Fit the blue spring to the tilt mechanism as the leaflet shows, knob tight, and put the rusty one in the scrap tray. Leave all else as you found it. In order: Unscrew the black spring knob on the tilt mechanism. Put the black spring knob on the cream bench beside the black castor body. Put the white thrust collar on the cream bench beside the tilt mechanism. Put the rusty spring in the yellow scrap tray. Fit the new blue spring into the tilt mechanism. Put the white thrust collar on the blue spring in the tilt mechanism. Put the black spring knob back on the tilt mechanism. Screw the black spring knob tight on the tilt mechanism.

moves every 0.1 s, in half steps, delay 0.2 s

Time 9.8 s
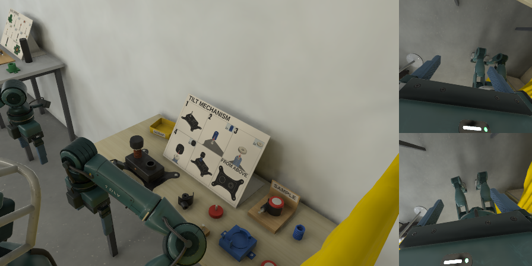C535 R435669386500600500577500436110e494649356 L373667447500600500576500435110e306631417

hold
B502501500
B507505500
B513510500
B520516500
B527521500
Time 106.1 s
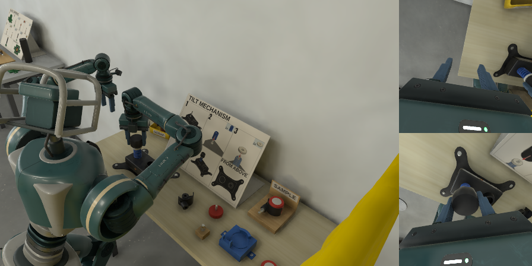C535 R441702510501600500596499473051e494656458 L402692560500600500570500429060e334662543

R499504497501616503500
R499504497501616503500e500480494
R499504497501616503500
R501504496502616501500
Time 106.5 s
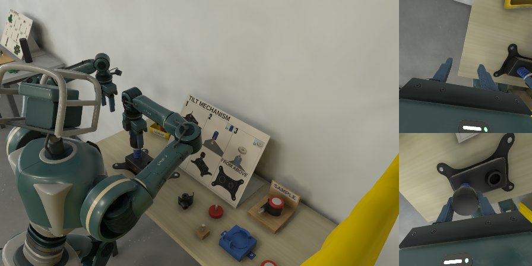C535 R441702510501600499545499411051e494653457 L402691560500600500570500429060e334662543

R501504496502616501500
R501504496502618501500
R501504496502618501500
R501504496503616499500e497474490
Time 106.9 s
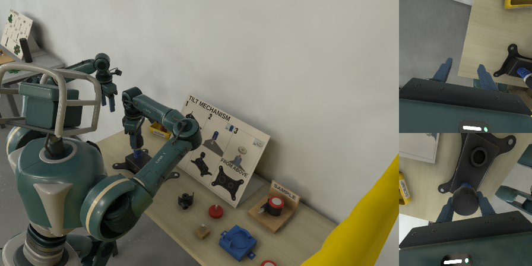C535 R441702510500600499464499407051e493649456 L402692560500600500570500429060e334662543

R501504496503616499500
R502504494503616499500
R500504494503616499500
R500504494501618498500e489468489
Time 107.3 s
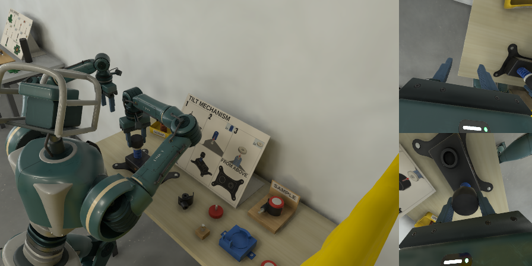C535 R441702510499600499406499465051e492644455 L402692560500600500570500429060e334662543

R500504494501616498500
R500502494501616498500
R500502494499616497500
R500500494499616497500
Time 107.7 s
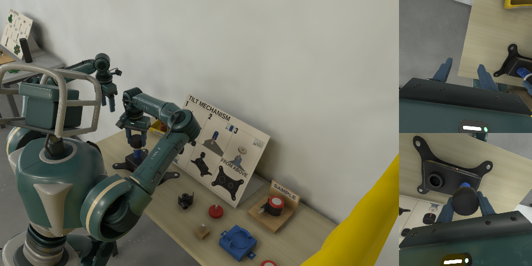C535 R441702510499600500411499546051e490638453 L402692560500600500570500429060e334662543

R500500494498616499500
R500498494498616499500e474462490
R500498496498616499500
R500496496498616499500
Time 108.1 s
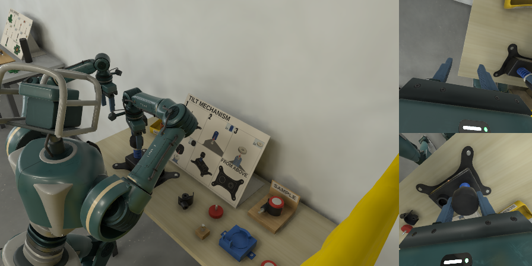C535 R441702510499600500465499594051e487634452 L402692560500600500570500429060e334662543

R500496496498610499500
R500494496498570499500
R500494496500528500500
hold
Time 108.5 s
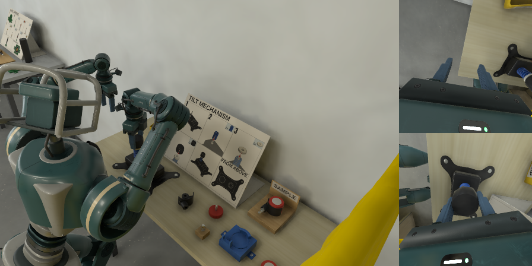C535 R441702510500600500541500591051e481627450 L402691560500600500570500429060e334662543

hold
R500494496498500499515
R500494496498500499513
hold
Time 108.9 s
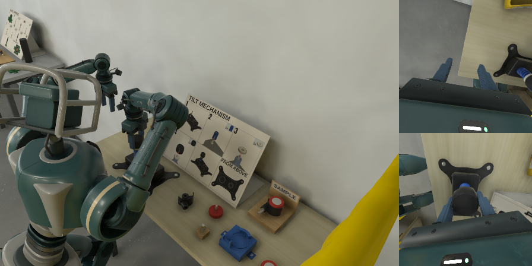C535 R441702510500600500546500589051e480626450 L402692560500600500570500429060e334662543

hold
R499502502500494500500
R500502500500456500500
R500502500500416500500
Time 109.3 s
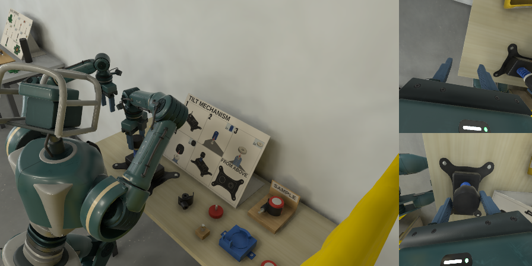C535 R441702509500600500546500589064e480625449 L402691560500600500570500429060e334662543

R500502500500394500500
R500504500500390500500
R500504500500390500500
R500502500500392500500
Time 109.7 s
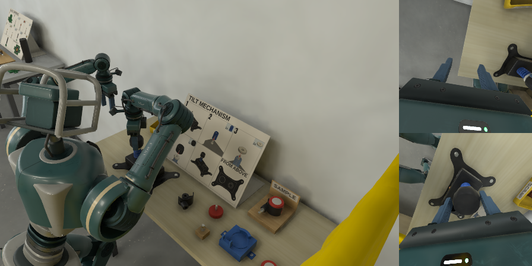C535 R441702509500600500477500597064e486631451 L402691560500600500570500429060e334662543

R500502500500390500500
R500502500498390499500
R500502500498390499500
R497500501500390500500
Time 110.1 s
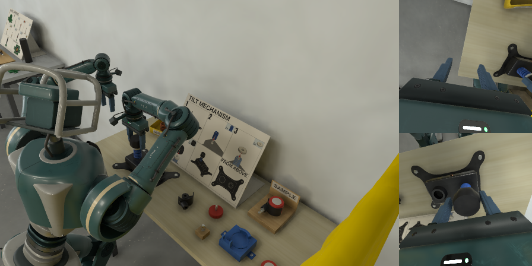C535 R441702509500600500414500551064e490638453 L402691560500600500570500429060e334662543

R499500502502392501500
R500500500500390500500
R500500500500390500500e507518505
R498500499500390500500
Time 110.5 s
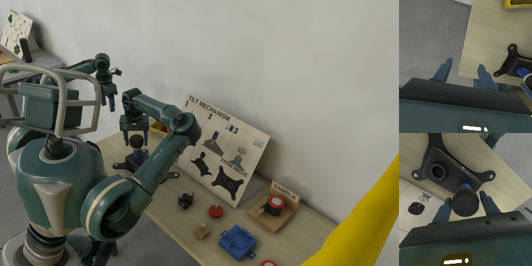C535 R441702510500600500401500484064e492643454 L402691560500600500570500429060e334662543

R500500500500392500500
R500502500500392500500
R500500500500390500500
R498500499500390500500
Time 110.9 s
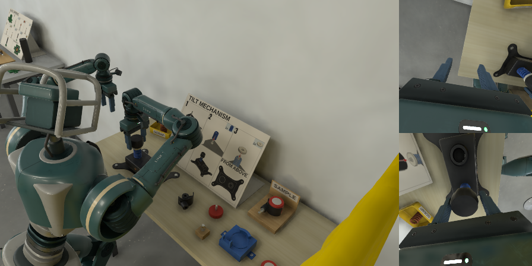C535 R441702510500600500451500413064e494648456 L402691560500600500570500429060e334662543

R500500500500390500500
R500502500500390500500
R500500500500390500500
R500500500500390500500
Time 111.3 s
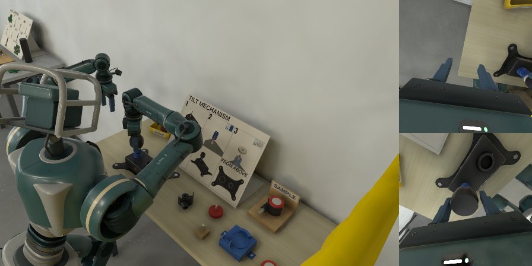C535 R441702509500600500520500402064e494652457 L402691560500600500570500429060e334662543

R498500499501390498500
R500500500501390498500
R500500500498390499500
R500502500498390499500
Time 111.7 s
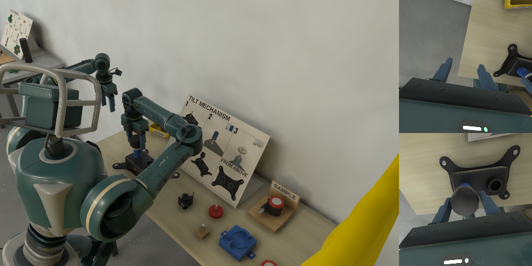C535 R441702509500600501584500446064e495656458 L402691560500600500570500429060e334662543

R497500501500390500500
R500500500500396500500
R500500500500434500500
hold
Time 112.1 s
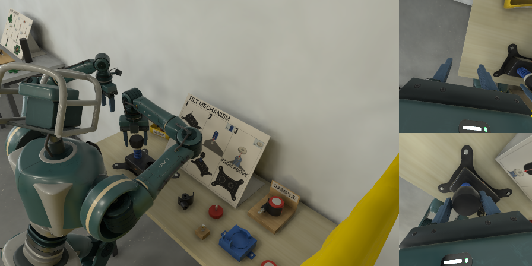C535 R441702509500600500595500531064e495660459 L402691560500600500570500429060e334662543

hold
R500500500500500500460
R500500500500500500460
R500500500500500500460
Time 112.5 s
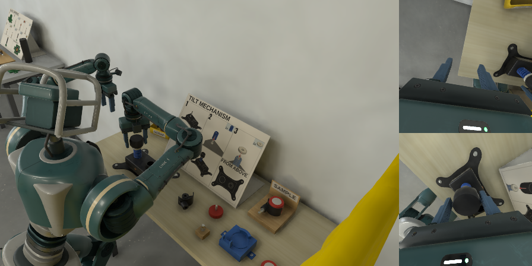C535 R441702509500600500591500541064e495660459 L402691560500600500570500429060e334662543

R496500499500500500460
R496500499500508500490
R496500499500546500490e499486497
R496500499500588500490
